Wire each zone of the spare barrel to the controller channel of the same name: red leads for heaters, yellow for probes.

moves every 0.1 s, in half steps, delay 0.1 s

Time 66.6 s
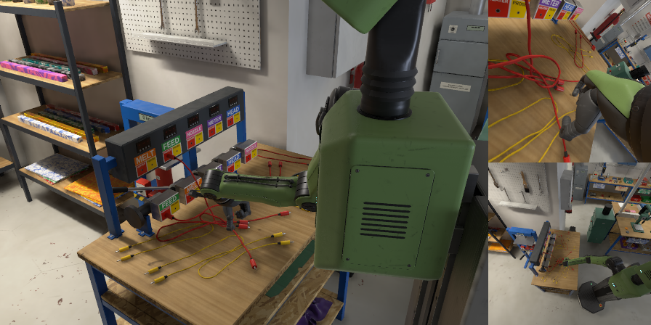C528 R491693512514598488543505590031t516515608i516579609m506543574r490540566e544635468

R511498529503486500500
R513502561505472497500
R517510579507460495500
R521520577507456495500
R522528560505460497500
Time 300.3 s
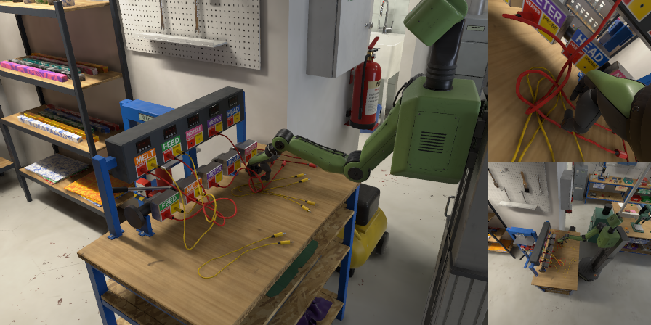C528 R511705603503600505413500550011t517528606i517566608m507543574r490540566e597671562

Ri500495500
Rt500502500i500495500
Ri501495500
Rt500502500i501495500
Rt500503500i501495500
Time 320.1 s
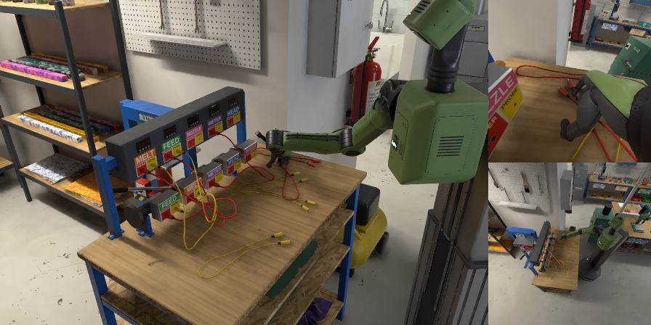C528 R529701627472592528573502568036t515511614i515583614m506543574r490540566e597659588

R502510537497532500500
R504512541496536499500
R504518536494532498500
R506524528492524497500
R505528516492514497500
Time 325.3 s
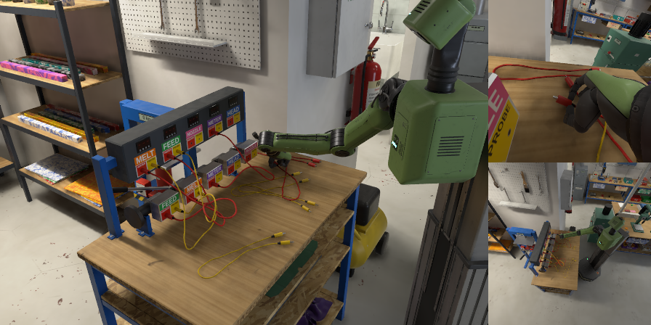C528 R531709634481594528585502552001t517536606i521561607m506545562r490543556e588658586

hold
R498502499500498500500
Rt504514491
hold
hold
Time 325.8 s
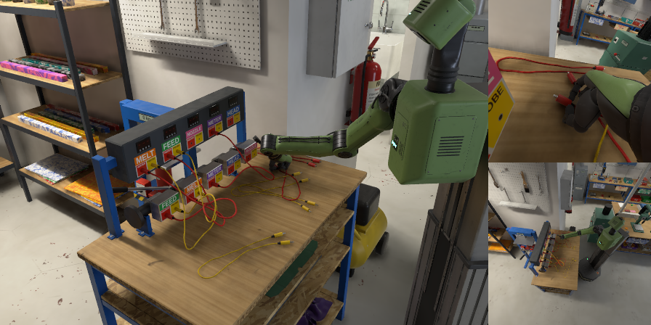C528 R531712633479594526582502557001t518536606i521561607m506545562r490543556e590660585

hold
hold
Rt502509495i500490494
Rt500502499i500498499
Rt500499500i500501500
Rt500497501i501503500
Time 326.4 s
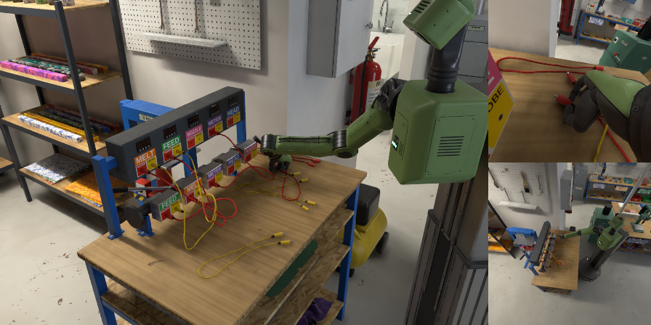C528 R531712633479594526582502557002t519536605i520561607m506545562r490543556e590659585

Rt500496500i500504500
Rt500494500i500505500m500499502r500499501
Rt499495500i498503500m500499505r500499505
Rm500499506r500499505
Rt499498500i498500500m500500506r500499505
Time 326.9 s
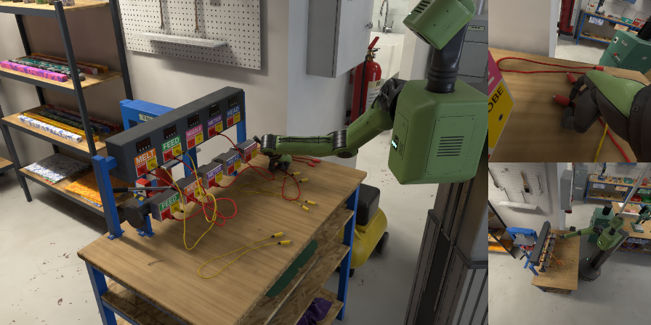C528 R531712633479594526582502557010t519530606i520567607m506544565r490542558e590659585

Rt499498500i498500500m500500506r500499505
Rm500500505r500499504
Rr500499503
Rt500500501
Rm500500501
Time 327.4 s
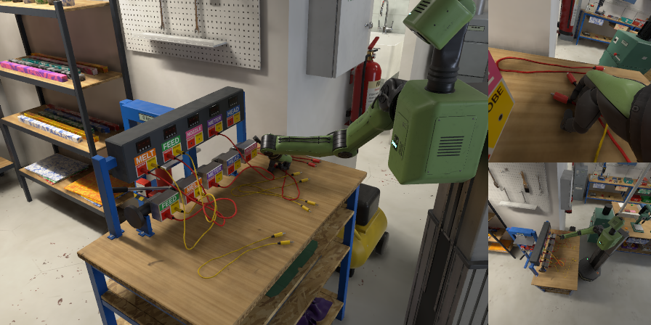C528 R531712633479594526582502557013t517527606i517567607m506544573r490540565e590660585

R500500503
R503500512
R501502521
R494502523
R491500518
hold
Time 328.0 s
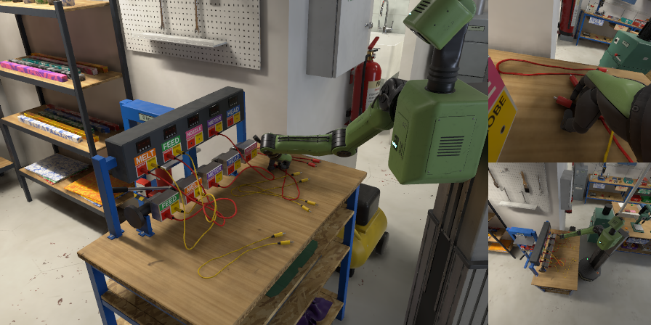C528 R531712637480594526582502557013t517527607i517567607m506544574r490540566e589658586

hold
hold
R502500501t500505500i500496501
hold
Ri500495500
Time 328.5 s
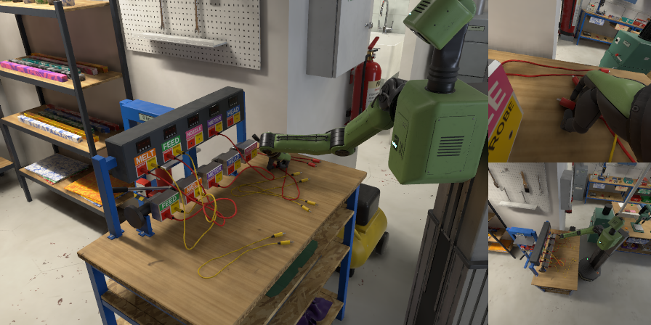C528 R530712638479594526582502557012t517528607i517566608m506544574r490540566e588658586

Ri501494500
Rt500501500
Rt500502500
Rt501503497i501496497m500500499
Rt501509494i502490493m500500497r500500497
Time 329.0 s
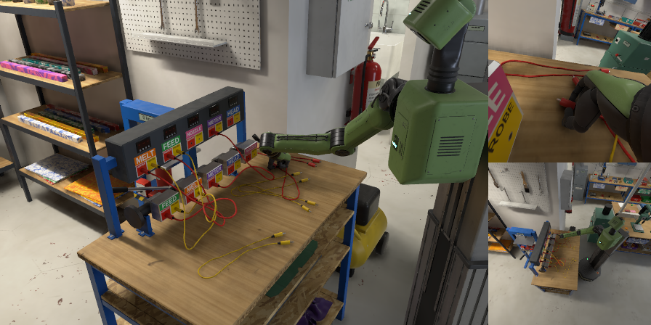C528 R530712638479594526582502557005t517532607i518560609m506544574r490540566e588658586

Rt502515491i503485490
Rm500500497r500500497
R500494497t502515493i503485492m500500497r500500497
R498480493m500500497
R497468490503502500500m500500497r500500497
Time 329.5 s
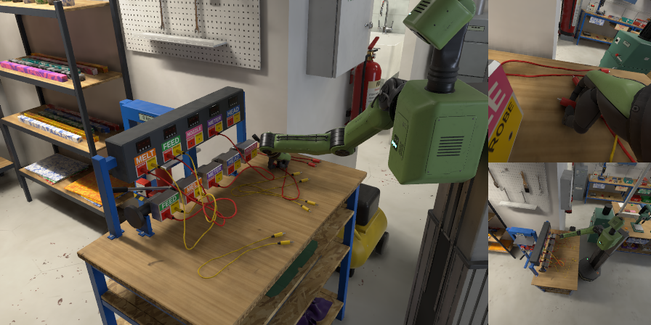C528 R530712638479594526582502557002t518534605i518558607m507544570r490540562e588658586

R499464489504502501500i503484491m500500497r500501497
R499470492504502501500
R501484496m500500497r500501498
hold
Rm500500497r500501498
